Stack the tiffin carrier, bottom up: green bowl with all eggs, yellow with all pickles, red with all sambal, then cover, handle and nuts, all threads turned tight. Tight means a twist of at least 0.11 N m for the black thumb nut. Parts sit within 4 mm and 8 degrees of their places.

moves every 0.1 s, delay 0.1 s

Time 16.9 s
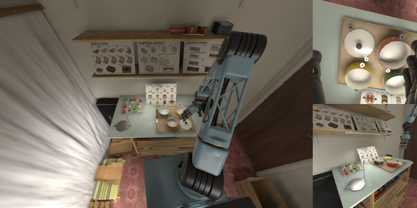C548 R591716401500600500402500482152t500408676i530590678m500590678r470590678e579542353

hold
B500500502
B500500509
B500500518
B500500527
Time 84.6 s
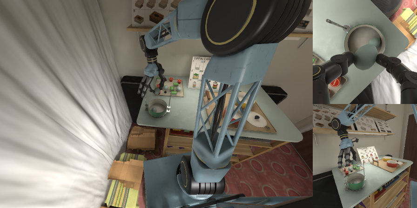C548 R505620388515596478416501446037t500469676i530621660m500530678r470619661e543512310

R514549481499501500500
R509552488
R505550493
R502546496
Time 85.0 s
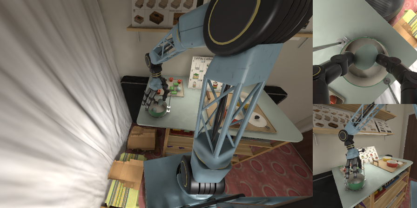C548 R511643381515596477415501447037t500469676i530621660m500530678r470619661e544512311

R501534498
R500521500
R500509500
hold
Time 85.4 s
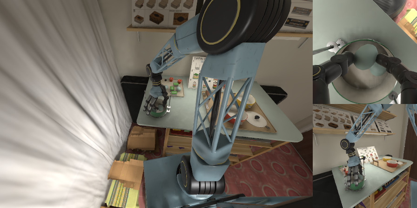C548 R511653380515596477415501447037t500469676i530621660m500530678r470619661e543514316

hold
hold
R500504500500500501500
R500510501
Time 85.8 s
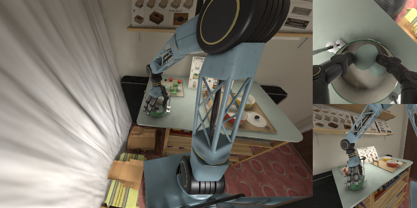C548 R511654380515596477415500447037t500469676i530621660m500530678r470619661e543515317

R500515501
R500517501499499501500
R500516500
R500515500
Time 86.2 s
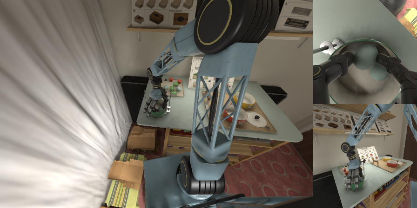C548 R511660380514596476415499447037t500469676i530621660m500530678r470619661e543516321

R500511500
R500508500
R500504500
hold
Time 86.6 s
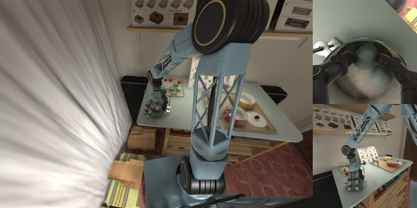C548 R511664380514596476415499447037t500469676i530621660m500530678r470619661e543518324

hold
hold
Rt500506498i500502499m500490497r500501499
Rt500502499i500501500m500497499r500501500
Rt500499500i500499501m500501500r500499500
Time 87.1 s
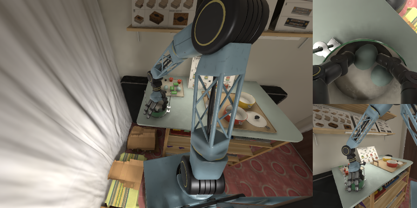C548 R511664380514596476415499447037t500469676i530623658m500530678r470619661e543518324

Rr500499501
Rt500499500m500501500
Rt500499500
R501499500t500498500m500501500
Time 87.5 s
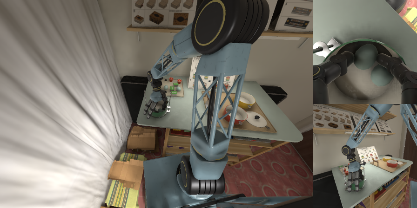C548 R511664380514596476415499447041t500468676i530621660m500532678r470619661e543518324

R500494500m500501500
R500489501t500498500i500501499r500501499
R500483501i500502498r500503498
R500479500i500503498r500504497
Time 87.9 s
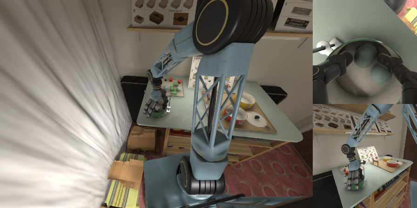C548 R511661381514596476416499447043t500466676i530621660m500532678r470619661e543517323

R500469500500501500500r500504497
R499460501501502499500i500502499
R497451502501503498500
R495446502502505498500r500501499
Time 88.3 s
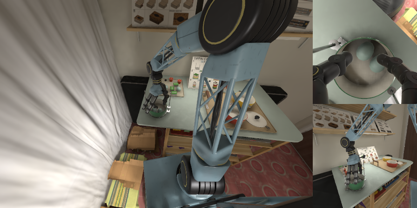C548 R510644381514596477414500448044t500465676i530624658m500532678r470624658e544513312

R493444505504509497500i500501499
R492446507505512495500
R489454511506515494500
R488463514507516494500
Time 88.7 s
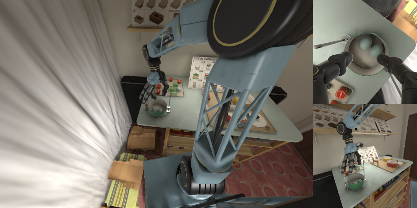C548 R508625383516597481409507460044t500465676i530623659m500532678r470624657e543510303

R489472516508517495500
R491480518508517495500
R492486521508518495500
R493490525509517495500
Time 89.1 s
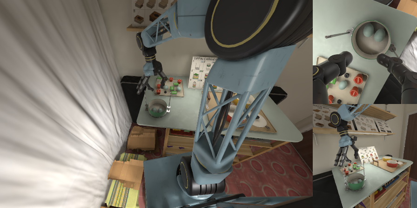C548 R503613390519597488403517485044t500465676i530623659m500532678r470624657e542509301

R496493530509517496500
R499497535509517497500
R504502543510517497500
R507506547510516497500
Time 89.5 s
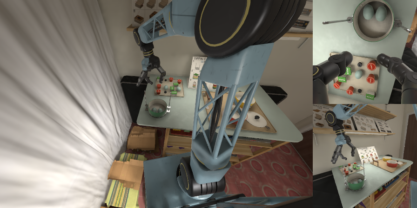C548 R502611404522597495403523513044t500465676i530623659m500532678r470624657e539512308

R511511550510516497500
R515517551510516498500
R517522550510515498500
R519526547510515499500
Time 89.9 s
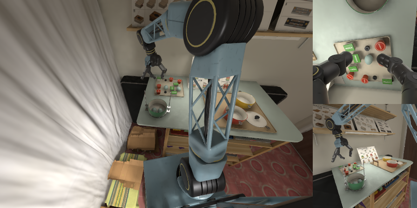C548 R508617427526596503412523541044t500465676i530623659m500532678r470624657e536518324

R520530544511515499500
R521533540512516499500
R520536535512516499500
R520538531512516499500
